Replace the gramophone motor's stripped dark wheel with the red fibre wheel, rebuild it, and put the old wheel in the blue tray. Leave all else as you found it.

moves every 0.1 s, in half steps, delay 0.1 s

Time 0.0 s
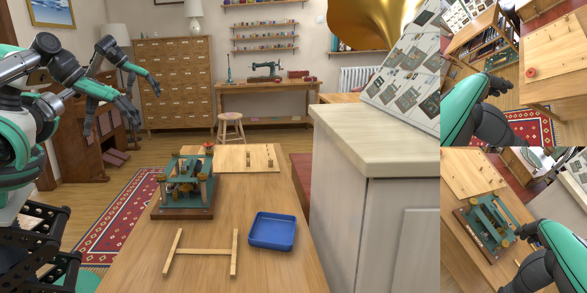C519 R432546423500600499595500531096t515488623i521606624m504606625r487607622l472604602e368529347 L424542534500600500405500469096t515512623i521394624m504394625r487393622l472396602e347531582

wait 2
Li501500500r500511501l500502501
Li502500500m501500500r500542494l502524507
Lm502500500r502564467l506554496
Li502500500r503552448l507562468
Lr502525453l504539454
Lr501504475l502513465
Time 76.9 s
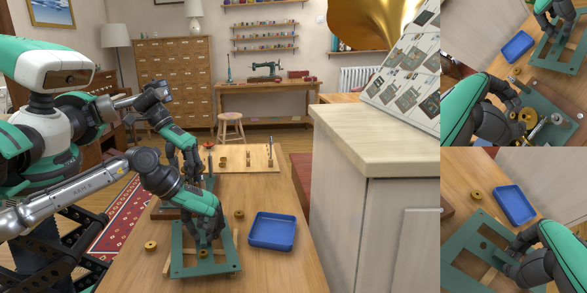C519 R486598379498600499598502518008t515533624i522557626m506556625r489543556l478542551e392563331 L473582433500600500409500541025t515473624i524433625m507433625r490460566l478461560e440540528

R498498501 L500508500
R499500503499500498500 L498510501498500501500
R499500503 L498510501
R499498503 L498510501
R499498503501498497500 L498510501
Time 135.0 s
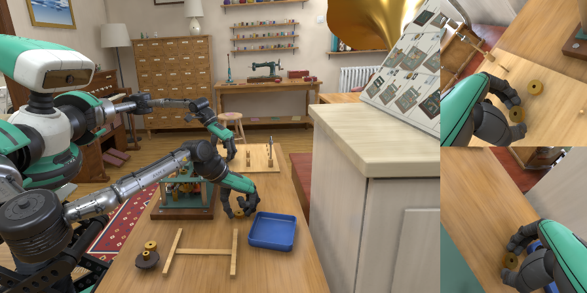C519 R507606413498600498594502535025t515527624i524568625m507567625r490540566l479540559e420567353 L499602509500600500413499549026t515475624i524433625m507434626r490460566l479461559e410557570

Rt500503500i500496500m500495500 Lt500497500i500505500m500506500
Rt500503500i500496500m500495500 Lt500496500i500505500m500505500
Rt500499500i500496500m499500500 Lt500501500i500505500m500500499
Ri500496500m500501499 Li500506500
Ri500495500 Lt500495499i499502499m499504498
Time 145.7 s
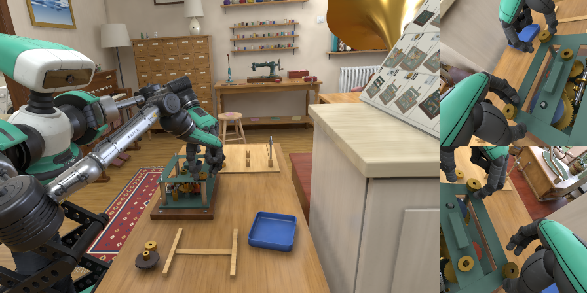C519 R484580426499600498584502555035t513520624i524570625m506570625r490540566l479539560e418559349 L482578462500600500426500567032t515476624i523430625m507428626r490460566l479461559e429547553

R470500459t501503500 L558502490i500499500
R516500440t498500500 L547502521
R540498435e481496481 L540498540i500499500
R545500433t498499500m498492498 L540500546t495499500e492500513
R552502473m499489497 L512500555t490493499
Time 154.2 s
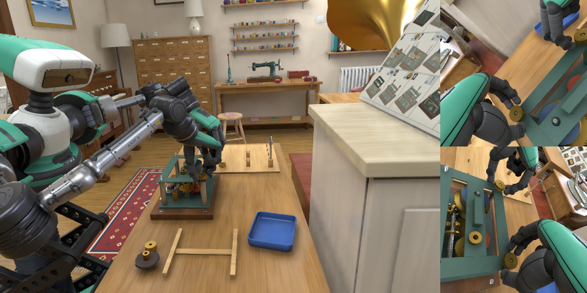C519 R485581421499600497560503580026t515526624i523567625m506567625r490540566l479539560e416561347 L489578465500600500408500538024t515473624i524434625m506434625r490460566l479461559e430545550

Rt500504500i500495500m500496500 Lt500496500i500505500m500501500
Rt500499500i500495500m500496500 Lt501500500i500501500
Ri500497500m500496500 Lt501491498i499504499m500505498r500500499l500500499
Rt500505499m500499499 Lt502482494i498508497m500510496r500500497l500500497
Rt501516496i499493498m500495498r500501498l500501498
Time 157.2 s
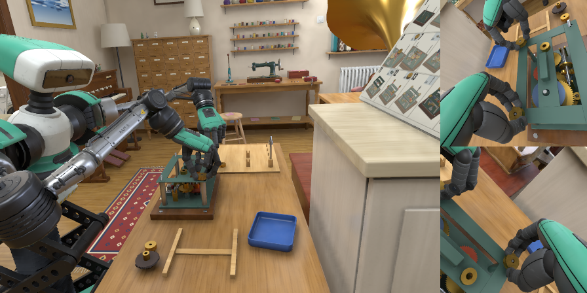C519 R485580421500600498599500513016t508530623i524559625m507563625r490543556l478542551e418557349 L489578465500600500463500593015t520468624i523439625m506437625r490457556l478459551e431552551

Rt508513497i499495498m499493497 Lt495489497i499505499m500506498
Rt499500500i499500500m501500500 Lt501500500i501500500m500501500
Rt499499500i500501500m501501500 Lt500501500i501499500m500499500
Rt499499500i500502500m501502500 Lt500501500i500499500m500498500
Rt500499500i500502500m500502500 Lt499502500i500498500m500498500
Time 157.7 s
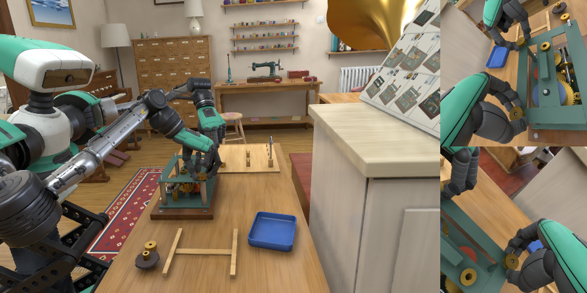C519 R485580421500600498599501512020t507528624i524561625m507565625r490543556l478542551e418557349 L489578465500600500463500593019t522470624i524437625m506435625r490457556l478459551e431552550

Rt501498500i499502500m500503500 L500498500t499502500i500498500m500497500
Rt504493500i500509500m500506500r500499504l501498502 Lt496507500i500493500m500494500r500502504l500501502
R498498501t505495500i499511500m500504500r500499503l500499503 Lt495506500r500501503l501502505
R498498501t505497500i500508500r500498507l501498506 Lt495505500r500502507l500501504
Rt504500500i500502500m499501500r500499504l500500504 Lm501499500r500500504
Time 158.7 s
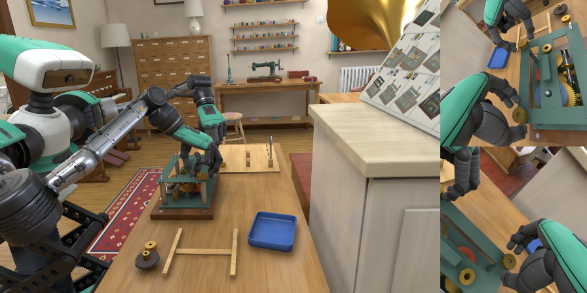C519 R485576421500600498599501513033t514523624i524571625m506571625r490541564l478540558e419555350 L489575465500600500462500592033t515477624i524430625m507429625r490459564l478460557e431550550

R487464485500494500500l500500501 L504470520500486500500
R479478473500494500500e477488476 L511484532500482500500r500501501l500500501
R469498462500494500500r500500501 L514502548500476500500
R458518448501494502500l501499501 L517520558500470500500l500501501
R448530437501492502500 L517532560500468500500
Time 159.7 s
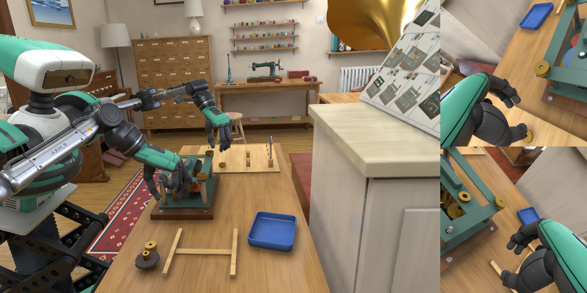C519 R461585393499600498596502529033t514523624i524571625m506571625r490541566l479539560e385557328 L497586490500600500421500562033t515477624i524430625m507429625r490460566l478461560e420552563

R454544443501490502500 L510550537500472500500
R467546458501492502500 L508540525500478500500
R481550473501494502500 L504530513500486500500
R491546486500496500500 L502520506502492499500
R496536495
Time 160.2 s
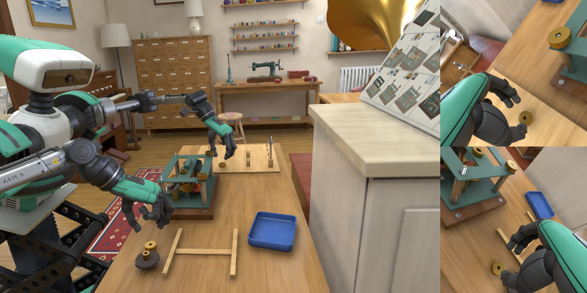C519 R455596385498600499594502534033t514523624i524571625m506571625r490541566l479539560e367554325 L498594495500600500413500550033t515477624i524430625m507429625r490460566l478461560e417554566

R497520499500498500500
hold
R500500500
hold
hold
R500504500t501499500i500501500m500501500 L500504500t500501500i500499500m500499500
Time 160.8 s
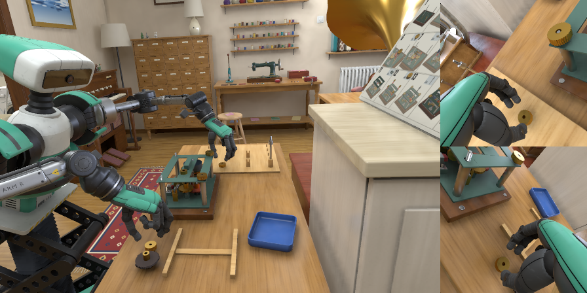C519 R455598385498600499594502535033t514523624i524571625m506571625r490541566l479539560e367554325 L498595495500600501413500549033t515477624i524430625m507429625r490460566l478461560e417554566

R499510498 L500510500
R499520498 L500518500498498501500i500499500
R499524498 L498524501
R500524500498502501500 L498524501
R500520500 L500520500
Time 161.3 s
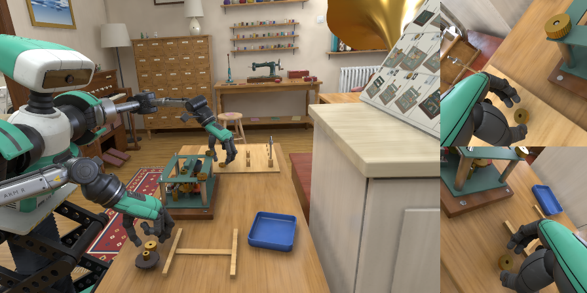C519 R455603385498600498594503534035t515522624i524572625m506572625r490541566l479539560e366555325 L498600495500600500413500549035t515478624i524428625m507428625r490460566l478461560e417556566

R500516500500500500500 L500514500
R500510500 L500512500
hold
hold
hold
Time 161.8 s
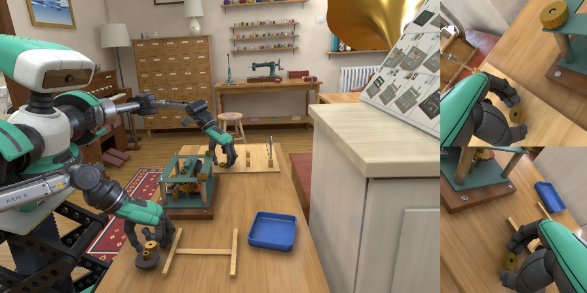C519 R455605385498600498594503534035t515522624i524572625m506572625r490541566l479539560e366555325 L498602495500600500413500549035t515478624i524428625m507428625r490460566l478461560e417557566

Rt500502500i500498500m500497500 Lt500498500i500503500m500503500
Rt500504500i500496500m500495500 Lt500495500i500505500m500505500
Ri500496500
Ri500496500m500495500 Lt500496500i500505500m500505500
Rt500503500i500496500m500495500 Lt500496500i500505500m500505500
Ri500496500m500495500 Li500505500m500505500
Rt500503500i500496500m500495500 Lt500499500i500505500m500505500
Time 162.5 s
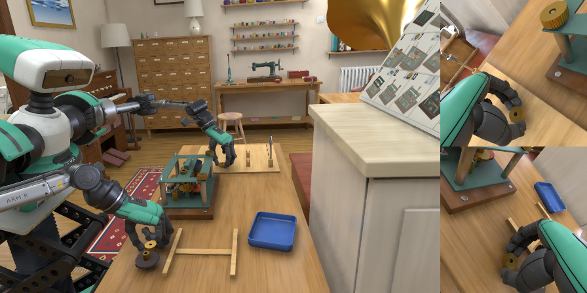C519 R455605385498600498594503534024t515526624i524566625m506564625r490541566l479539560e366555325 L498602495500600500413500549022t515472624i524436625m507435626r490460566l478461560e417557566

Rt500498500i500496500m500495500 Lt500501500i500505500m500500499
Ri500496500m500500499 Lt500497499i499501499m500502499
Ri500496500m500501499 Lt501489498i499503499m499504498r500500498l501499499
Ri500495500 Lt501485496i499504498m499506498r500500497l501499497
Ri500499500 Lt501487497
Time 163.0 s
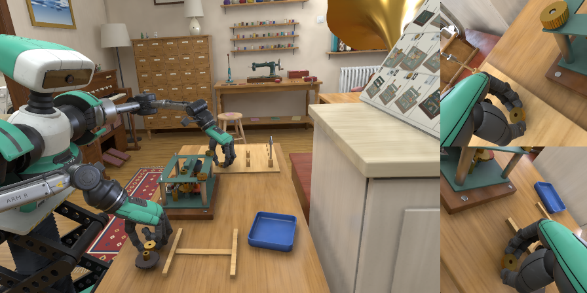C519 R455605385498600498594503534022t515525624i524560625m506563625r490541566l479539560e366555325 L498602495500600500413500549019t516472624i524438625m506437625r490460565l479461559e417557566

Rt500506499i499498499m500497499r500500499l500500499 Li499506498m500507498r500500497l501500497
Rt500509499i499498499m500496499r500500497l500500497 Lt500489497r500500497l501500498
Rl501500497 Ll500500498
Rt501508499i499496499m500497499r500500497 Lr500500497l500500498
Rt501509498i499495498m500496499r500500497l501501497
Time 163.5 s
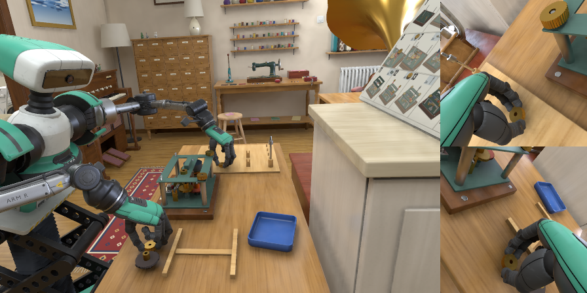C519 R455605385498600498594503534019t515527624i524560625m506562625r490540563l479539557e366555325 L498602495500600500413500549018t515471624i524439625m506437626r490460561l479460555e417557566

Rt501511497i499494498m500495498 Lr500499497l500499498
Rr500500497
Rt501512497i499493498m500494498r500500497l500500498
R500494500l500500498 L498492501r500499498l500499498
R498484501r500501497l500500498 L498484501
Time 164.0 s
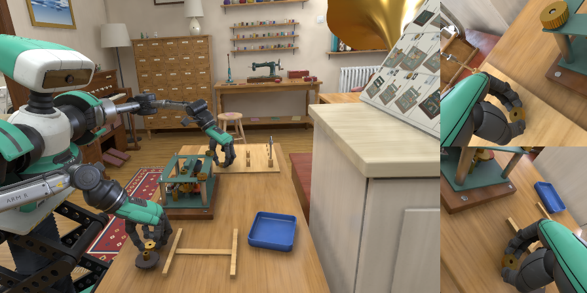C519 R455605385498600498594503534018t515527624i524560625m506561625r491540559l479540554e366555325 L498602495500600500413500549018t515471624i524439625m506437626r490459558l478459553e417557566

R498468501 L498468501
R498454501 L495454497500502500500m500507497r500499499
R499440504500498500500r499501499l500501499 L486438488499506498500e500476500
R500430513500494500500 L470432478500508500500
R500434534500492500500 L450434464500510500500
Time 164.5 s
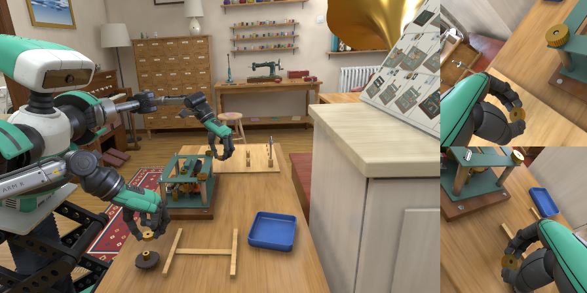C519 R455593386498600498593503536018t515527624i524559625m506561625r490542557l479541552e368554325 L495589493500600500414501552018t515471624i524439625m507437625r490458556l478458551e417553566

R503440554500490500500r500501499l500501499 L436438453500512500500
R503446575500488500500e578504513 L430440447500512500500t500486496m499508497
R505446587500486500500 L426442446501512502500t501485496i499507498
R505448593500486500500 L423446443501512502500t501483495i499508498m499509496
R505452593501486502500 L423454443501512502500
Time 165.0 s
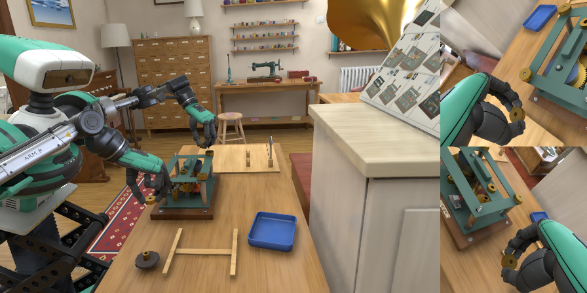C519 R456580402498600498589502545018t515527624i524559625m506561625r490543556l478542551e388556329 L479575481500600500419501559018t515471624i524439625m506437625r490458556l478458551e417548565

R504458585500488500500 L430464447499512503500
R503466575500490500500 L438474453499510503500e510482491
R502482558500492500500 L450492464500508500500e506482492
R502498544502492499500 L462508473500506500500t500489497i499505498m500507497e504494494
R502512527 L478518484
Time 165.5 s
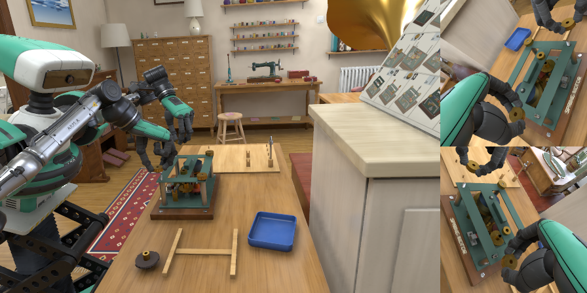C519 R458572421498600497585503553018t515527624i524559625m506561625r490543556l478542551e405554338 L464569469500600500425500566017t515471624i524439625m506438625r490458556l478458551e420544562

R502518512500496500500 L489520493499504503500
R499514504 L497514499t501488497
hold
hold
hold
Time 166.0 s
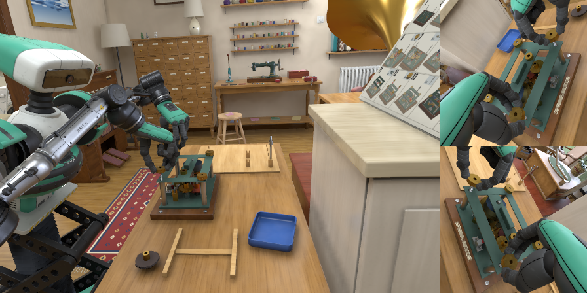C519 R458575423498600497584503555018t515527624i524559625m506561625r490543556l478542551e406555338 L462572467499600499426500568018t515471624i524439625m506438625r490458556l478458551e420545563

R500500500499500498500 L498502501499500498500
R500504500 L500506500501498497500
R497508499499502496500 L499508498501498496500
R497510499498502494500 L497510499
R497510499 L498510501501500497500
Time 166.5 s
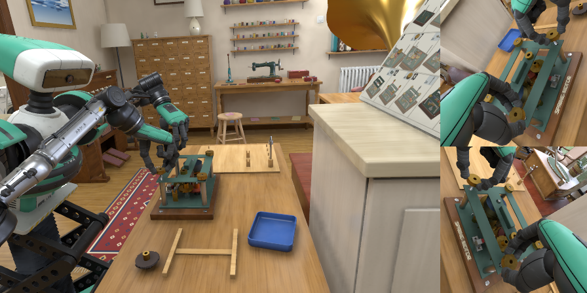C519 R458576423501600497584501554018t515527624i524559625m506561625r490543556l478542551e405556338 L462574467502600499426502567018t515471624i524439625m506438625r490458556l478458551e419546563

R498510501 L498510501
R500510500 L500510500
R500510500t502512497i499494498m499493497 L500510500
R500508500 L500506500
hold
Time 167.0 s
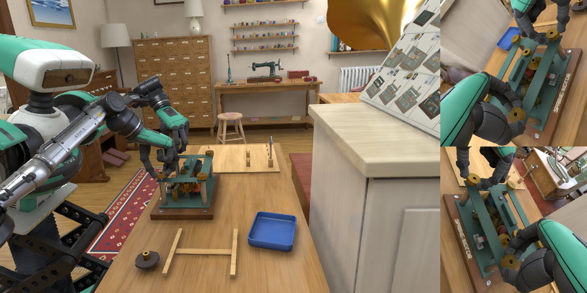C519 R458579423501600496584501554018t516527624i524560625m506560625r490543556l478542551e405557337 L462577467502600500426501567018t515471624i524439625m506438625r490458556l478458551e419547563

hold
hold
Rt500506499i499497499m500497499 L498500501t500494499i499502500m500503499
Rt499500500i500499500m500499500 Lt500499500i500501500m500501500
Rt500499500i500501500m500501500 Lt500501500i500499500m500499500
Rt500498500i500502500m500502500 Lt500502500i500499500m500499500
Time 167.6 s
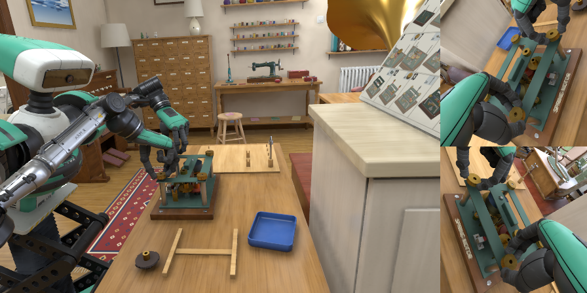C519 R458579423501600496584501554020t516526624i524560626m506561625r490543556l478542551e405557337 L462577467502600500426501567020t515472625i524438626m506436626r490458556l478458551e419547563

Rt500498500i500502500m500502500 Lt500503499i500498499m500499499
Rt500497500i500503500m500503500 Lt500503500i500497500m500498500
Rt500496500i500508500m500507500r500500503l500499503 Lt500503500i500494500m500495500r500500503l500501503
Rt500499500r500499504 Li500494500m500495500r500501504
Rt499501500r500498507l501498506 Lr500503504l501502506
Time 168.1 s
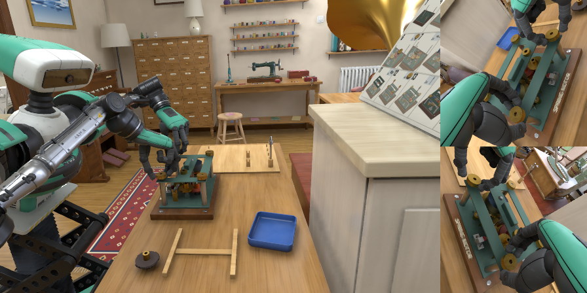C519 R458579423501600496584501554031t516522624i524568625m506568625r490542558l478541553e405557337 L462577467502600500426501567029t515476624i524432625m506431625r490458558l478459553e419547563

Rm501502500l500499504 Lr500501505
R497498499r500500504l500500503 Ll500500503
R497498497503498503500r500500502l500500502 L500500500499500503500i499500500r500500504l500500502
R497498478504498505500r500500502 L516500503l500500502
R501500445 L542500507r500500502
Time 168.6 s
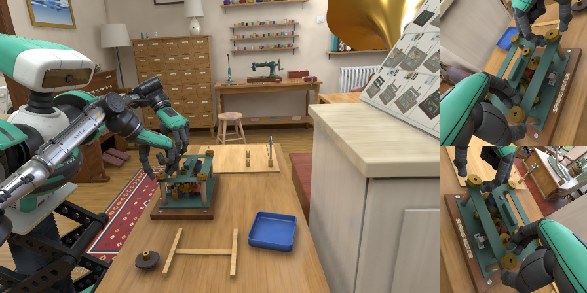C519 R457579422500600498583501555031t515524624i524570626m507570625r490541564l478540558e403557336 L463577467501600500426501567031t515476624i524430625m506430625r490460564l478461558e419547563

R516500453r500500502l500500501 L537500524r500500502
R540500500i499496499e521498512 L495500548
R535500543 L460498540
R503498556l501500501 L449500498
R474500550 L448500458e518484484
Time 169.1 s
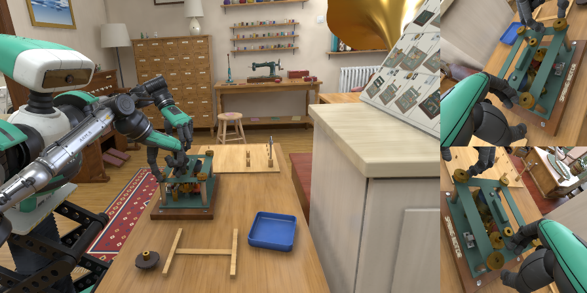C519 R463579423499600498584502555033t511522624i524570625m507570625r490541566l478540559e406557338 L462577474502600499425502566034t515477624i522426626m506430625r490460566l478461559e414548568

R465500549t504502500 L438502438
R451498537t511506500 L461500443i501511499m501501500
R432496512t514511500 L514498451m501509498
R448498475t506507499 L553498474i500501500m501503499
R496502449t500501500 L552502506i500499500m500501500
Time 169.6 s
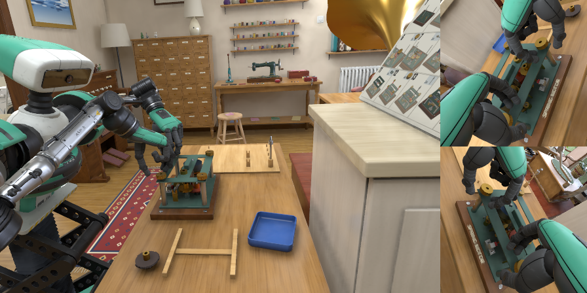C519 R451579427500600498584501555030t518525624i524570625m507570625r490541566l479540560e404557337 L460577461501600500426501567031t515477624i523432625m506431625r490460566l478461559e423546559

R530500438 L542500533
R542498429 L543498543
R546500454t499499500m497488498e484496490 L528500548t492496499
R559504500t499499500i497489499 L491500557t493492499
R541502541i498493499m500499500 L456500540t499497500e452502539
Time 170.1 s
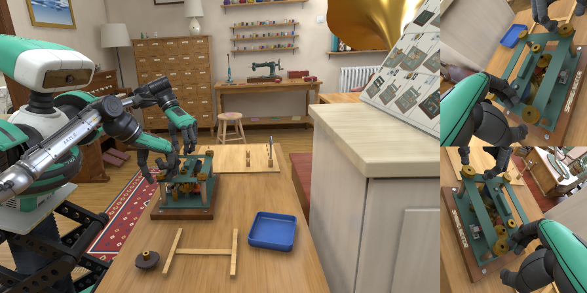C519 R461579417499600499583502555030t516524624i524571625m506569625r490541566l479540560e401557335 L466577472501600500426501567031t514477624i523430625m506430625r490460566l478461559e417549566

R501498554i499499500 L449498498e486490509
R472498551 L447500458t502500500e519484481
R465500549m500501500 L438500440
R454500538t510506500i501501500 L461500443i501511499
R434498511t511511500 L514500451t500501500i500503500m501509498
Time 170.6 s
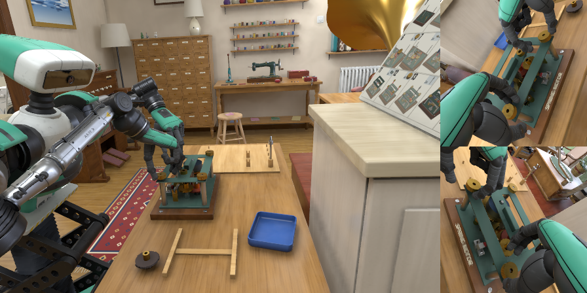C519 R455579429499600498583502555033t515522624i524570625m506570625r490541566l479540560e409557340 L455577463501600500426501567030t515476624i524431625m506429626r490460566l478461559e419546563

R450498474t504506500 L553500474m500502499
R495500447t500501500 L552500506i500499500
R530500438t498499500 L542500533
R542498429 L543498543
R546500454m498488497 L528500548t492496499
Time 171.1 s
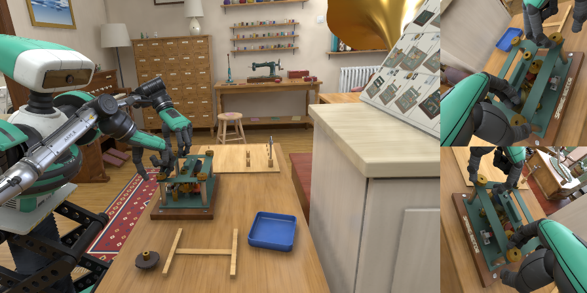C519 R455579419500600498583501556038t515524624i527580626m507575626r490541566l479540560e399557334 L466577467500600500426501567038t520483625i524431625m506430625r490460566l478461559e421547562

R559504500i496489499m499493498 L491500557t493492499
R543502541i498492499m500499500 L456500540t498497499
R501500554i499498500e542494526 L449498498t501499500e482490510
R472498551 L448500458
R466500551i501501500 L438500438
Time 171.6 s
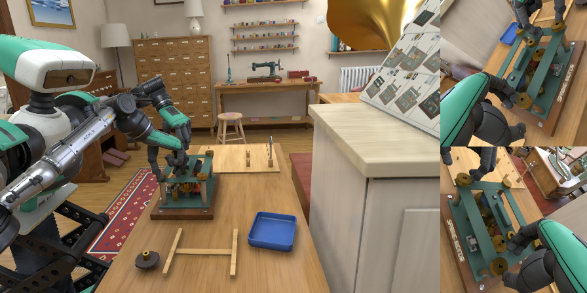C519 R461579424499600497584502555035t506519624i523569625m506569625r490541566l479540560e407557339 L460577471502600499425502566035t515476624i523422626m506429625r490460566l478461559e416547566

R454500538t510505500 L461500443t500501500i501510499
R434498511t512511500 L514500451i500503500m501508499
R449498472t504506500i500501500 L553500474
R496500449t500501500 L552500506i500499500
R530500438t498499500 L542498533
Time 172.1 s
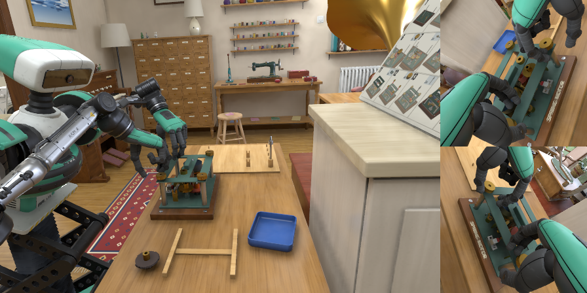C519 R452579423500600499583501556034t516525624i524570625m509578627r490541566l479540560e402557336 L463577463500600500426501567032t520478624i524431625m506431625r490460566l478461559e423546560

R544498429 L543498543
R548502453m497488497 L529500550t493496500m500499500
R558504498i497489499m499493498 L491500557t494492499
R541502541i498493499m500499500e555500535 L456500540t499497500e454498540
R503498554i500498500 L449500498
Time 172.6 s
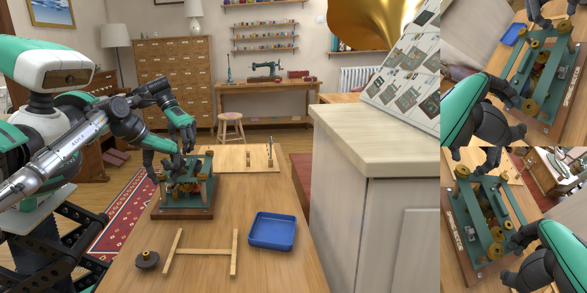C519 R463580419498600498583502555030t515524624i524569625m506569625r490541566l479540560e404558337 L464578474501600499426501567031t514476624i524430625m506430625r490460566l478461559e414549567

R474498550 L448500458t501500500
R468500550i500501500m500501500 L438500438i501506499
R454500538t510506500i500501500 L461498443i500511499
R434498511t511511500 L516498453i500503500m501509498
R450498474t504506499 L553500474m500503499
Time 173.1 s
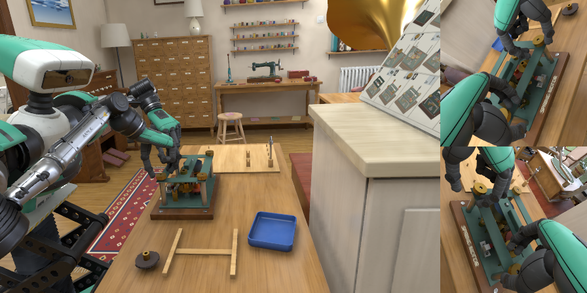C519 R453579428500600498583501555031t516523624i524570625m506570625r490541566l479540560e407557339 L457577462501600500426501567030t515476624i524431625m506429625r490460566l478461559e422546561

R496500449t500501500 L552502506i500499500m500501500
R530500438t498499500 L542500533i500499500e483504518
R542498429 L543498543t498500500e479500519
R546502454m498488498 L529500550t491497500
R559502500i497488499 L491500557t492492499
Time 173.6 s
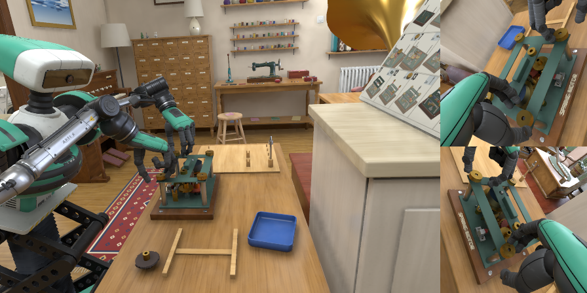C519 R459579416499600498583502555032t515524624i524572625m506570625r490541566l479540560e398558334 L467578471501600499426501567032t515477625i524430625m506430625r490460566l478461559e419547563

R543502541m500499500 L456502540t498497500
R503498554i500498500 L449500498t501499500
R474498550i500501500e526492517 L449500460t502500500
R466500551 L438500438i501506499
R454500538t510506500 L460500442i501511499
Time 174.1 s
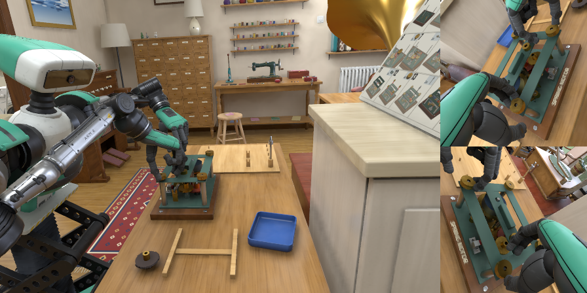C519 R460580426499600498584502555040t507514624i524570625m506570625r490541566l479540560e408558340 L457578467501600499425501567036t515476624i524428626m506422627r490460566l478461559e418547565

R432498512t511511500 L514498451i500504500m501509498e546486454
R450498474t504506500 L553498474i500501500m500502499e533492466
R496500449t500501500 L552498506i500499500e504500494
R530500438t498499500 L542500533
R542498429 L543500543i500499500
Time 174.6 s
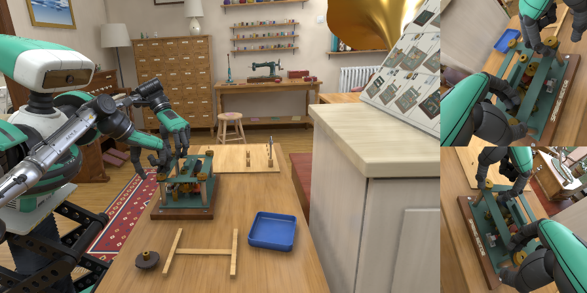C519 R454579421500600499583501556038t516524624i526576626m507579627r490541566l479540560e400557335 L465578466500600499426501567036t523482625i524431625m506431625r490460566l478461559e422546561

R548500453m498488497 L529500550t491497499
R559504500i497489499m499493498 L491500557t491492499
R541502541i499492499m500499500 L458500539t498497499
R501498554i500498500 L449500498t501499500
R474498550i500501500 L447500458t502500500
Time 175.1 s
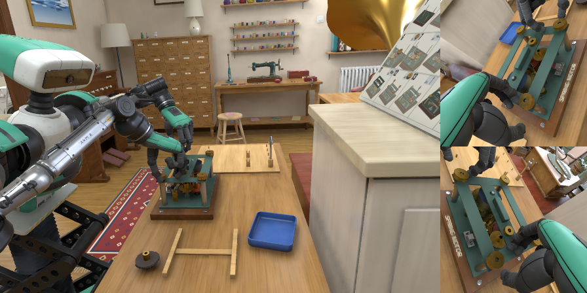C519 R463580422499600498584502555031t512523624i524568625m506569625r490541566l479540560e406558338 L462578474502600499425502566033t514476624i523425626m506431625r490460566l478461559e414548567

R466500551m500501500 L436500439
R454500538t510506500i500501500 L461500443i500511499e536484467
R434498511t512511500e478492484 L516500451i500503499m501509498e546484455
R449498472t504506500 L555498474m500502500
R496500449t500501500 L552500506i500499500
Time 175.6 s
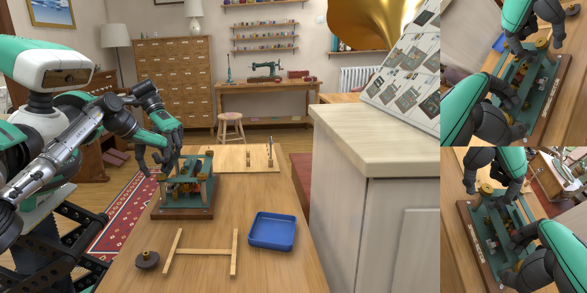C519 R451579427500600498584501555030t517525624i524570625m506570625r490541566l479540560e404557337 L460578461501600500426501567030t515476624i524431625m506431625r490460566l478461559e423546559

R530500438t498499500 L540500533
R544498429 L543498543t498500500
R541500445m498488498 L534500539t492497500
R539502479i497489499m500492498 L509500533t493492499
R526502510i498491499m500498500 L485500526t498497500
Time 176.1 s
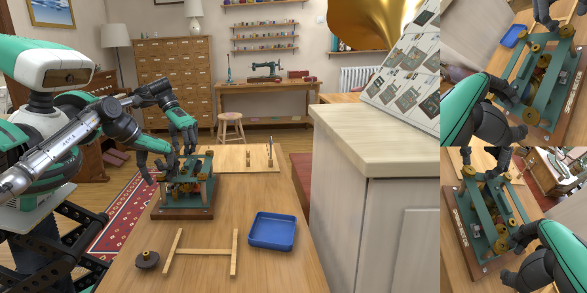C519 R459580415499600498583502555031t515524624i524571625m506569625r490541566l479540560e398558334 L468578470501600500426501567031t514477625i524430625m506430625r490460566l478461559e419548564

Ri500498500m500501500 L487498517t500499500
Ri500501500 Lt501501500
hold
R501500497
R509500508 L494500508501498502500
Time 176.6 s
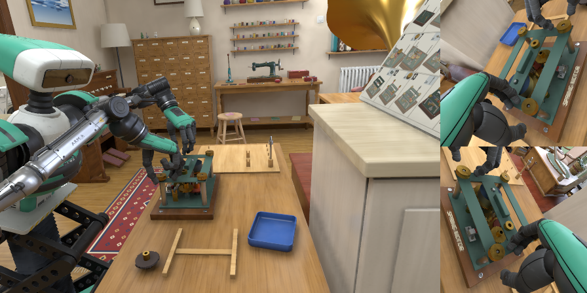C519 R461580417499600498584502555031t515524624i523570625m506570625r490541566l479540560e401558335 L466578472501600500426501567031t514476624i524430625m506430625r490460566l478461559e417548565

R522502522500496500500 L483500525501496502500
R515504533501494502500 L471500516501494502500
R488502540500494500500 L462500481502494499500
R468500544500494500500 L454498450502494499500
R462500550502494499500e524494515 L439500434501496502500e536480467
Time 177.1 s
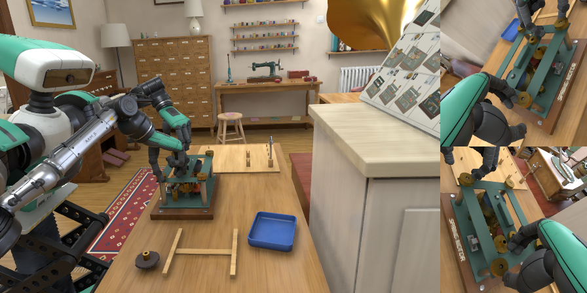C519 R461581425498600498581503559038t504517624i523570625m506570625r490541566l479540560e407559339 L459578469501600500422500562037t514477624i523425626m505425627r490460566l478461559e417548566

R449498538502494499500t511505501e508492504 L464500440501496502500i501510499
R430496506501494497500t514512500 L516500453500496500500i500503500m501508498
R448496471500494500500t505507499 L556498478498494501500
R498500448500494500500t500501500 L552502510i500499500
R538500441501494502500t498499500 L540500538500494500500m500499500
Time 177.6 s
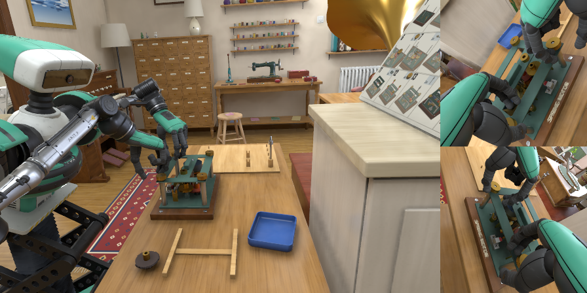C519 R451580424499600499577501563032t517525624i523570625m507574626r490541566l479540560e401558335 L463578462499600500420499560031t516477624i524431625m506431625r490460566l478461559e424545558

R552500433498496501500 L539500548499494498500
R552500458498496501500m498489498 L524500553499494498500t493496499
R557502509500496500500i498490499 L483500556500494500500t494491499
R535502550500494500500t499500500m500499500 L450498535502494499500t499497500
R495500554498494501500i500499500 L448500490502494499500e498488501
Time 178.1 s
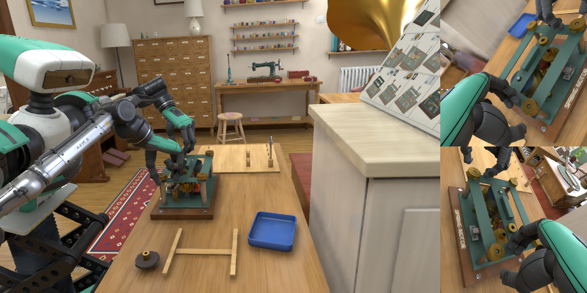C519 R464581421499600499574502567030t516524624i524570625m506569625r490541566l479540560e405560337 L463578474500600500416500555031t514475624i524430625m506430625r490460566l478461559e415548567

R464498545500494500500e516492512 L456498449500494500500t501501500
R457500543502494499500t504501500m500501500 L449500428501496502500
R445498531502494499500t512504501 L471500436501496502500i501511499m500501500
R428498498500494500500t518509501 L521500453500496500500i500504500m501508499
R453498465499496498500t509508500 L557498488500494500500i500501500
